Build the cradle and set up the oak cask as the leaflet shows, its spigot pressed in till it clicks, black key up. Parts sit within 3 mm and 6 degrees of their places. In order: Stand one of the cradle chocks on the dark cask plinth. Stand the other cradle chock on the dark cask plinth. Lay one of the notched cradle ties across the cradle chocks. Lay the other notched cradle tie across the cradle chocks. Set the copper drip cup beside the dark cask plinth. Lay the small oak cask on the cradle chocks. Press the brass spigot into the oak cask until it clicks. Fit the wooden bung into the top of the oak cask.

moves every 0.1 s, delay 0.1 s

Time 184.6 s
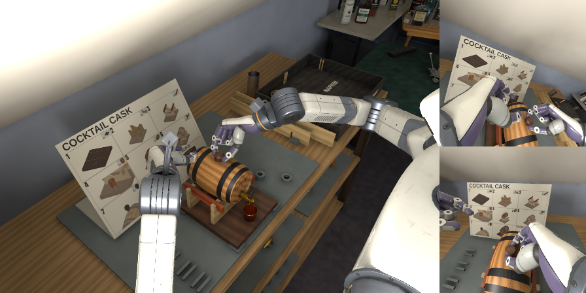C542 R500658422457580458431501572011t515529624i515566625m507545563r490543556l478542551e613647453 L480639404555543572582491444019t515476625i515429625m506456574r490459566l479461560e475666288

R500500500
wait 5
Rt500511497i502488497
Rt500503499i501496499
Rt500499500i500501500
Rt500497500i500503500
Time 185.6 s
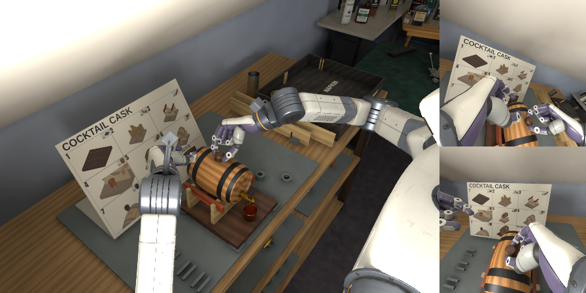C542 R501658422457580458431501572013t514528624i515567625m507545563r490543556l478542551e612647453 L480639404555543572582491444019t515476625i515429625m506456574r490459566l479461560e475666288

Rt500494500i500505500m500500501
Rt500493500i500506500m500499505r500499502l500500503
Ri500503500m500498507r500498506l501498505
Rm500498508r500498504l501497505
Rm500500506r500498506l501498504
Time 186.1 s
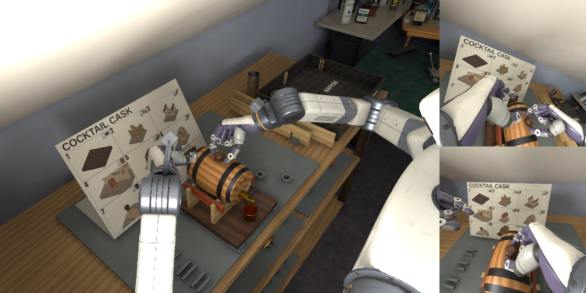C542 R500658422457580458431501572022t514521624i515573625m507543568r490541560l478541555e612647453 L479639404555543572582491444019t515476625i515429625m506456574r490459566l479461560e475666288

Rm500501504r500499505l500500503
Rl500500502
Rl500500502
R501498501r500500501
R503491503m500500501
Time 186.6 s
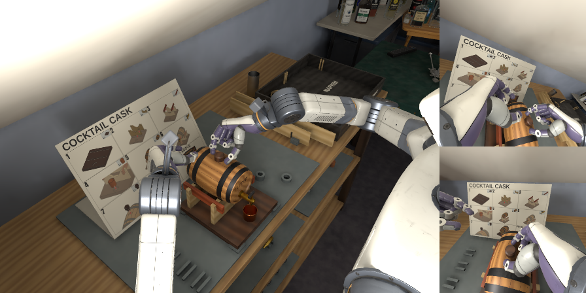C542 R501658422457580458431501572023t514520624i515573625m507544573r490540565l478539559e613647453 L479639404555543572582491444019t515476625i515429625m506456574r490459566l479461560e475666288

R506482505
R511473507
R518470506
R531476496
R542486485
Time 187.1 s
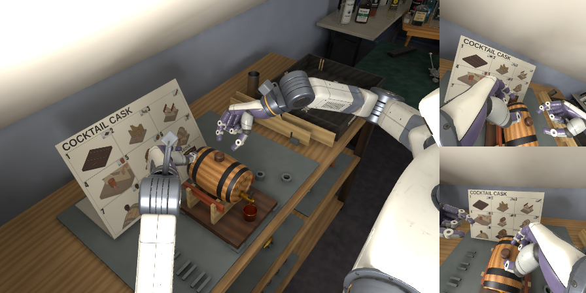C542 R509646424457580458431501573023t514520624i515573625m507544574r490540566l478539559e618641455 L479639404555543572582491444019t515476625i515429625m506456574r490459566l479461560e475666288

R546492480
R542493481
R534495484
R525497488
R513499493
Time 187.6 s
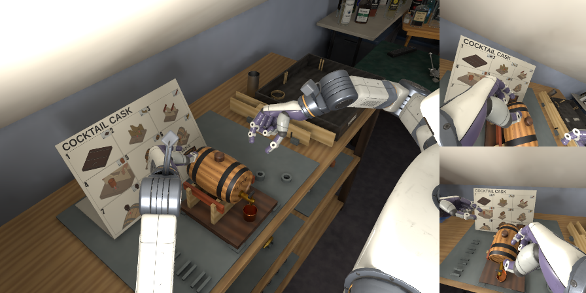C542 R528642415457580458431501573023t514520624i515573625m507544574r490540566l478539559e634635455 L480639404555543572582491444019t515476625i515429625m506456574r490459566l479461560e475666288

hold
hold
hold
hold
hold
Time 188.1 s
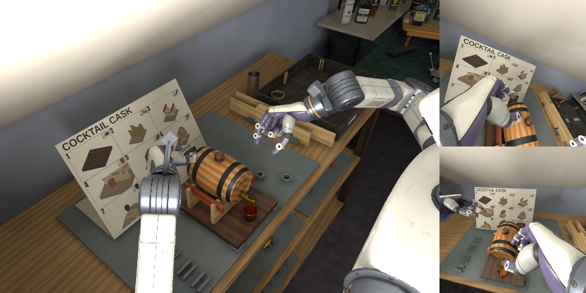C542 R529642414457580458431501572023t514520624i515573625m507544574r490540566l478539559e635635454 L479639404555543572582491444019t515476625i515429625m506456574r490459566l479461560e475666288

hold
hold
hold
hold
hold
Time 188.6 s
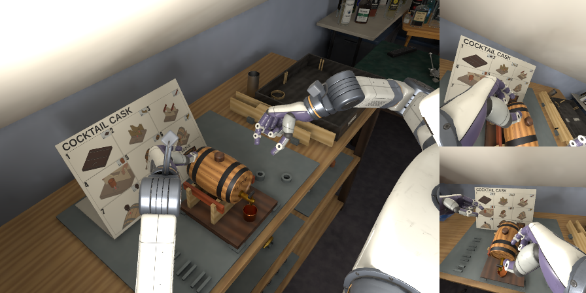C542 R529642414457580458431501572023t514520624i515573625m507544574r490540566l478539559e635635454 L479639404555543572582491444019t515476625i515429625m506456574r490459566l479461560e475666288

hold
hold
hold
hold
hold
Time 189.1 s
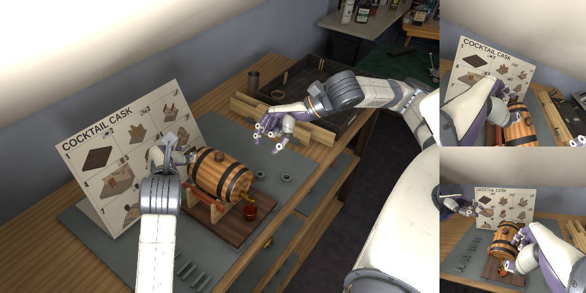C542 R529642414457580458431501572023t514520624i515573625m507544574r490540566l478539559e635635454 L479639404555543572582491444019t515476625i515429625m506456574r490459566l479461560e475666288

done
